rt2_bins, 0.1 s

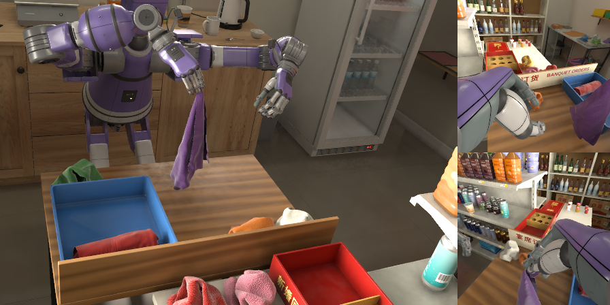R 521 71 392, -8 53 -84, 99 16 1, 0, tips 13 45 125, 24 47 125, 2 51 128, -13 47 122. L 503 291 307, -5 -61 -79, -100 8 0, 29, tips 15 -25 125, 21 -68 126, 4 -69 126, -13 -68 122. Base. Camera 1634 -404 927, -75 41 -52, 39 91 16

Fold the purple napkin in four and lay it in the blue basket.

0 128 129 131 117 127 131 255 128 128 128 128 128 128 128 128 128 128 128 128 129 129 124 120 129 128 179 128 128 128 128 128 128 128 128 128 128 128 128 128 128 128
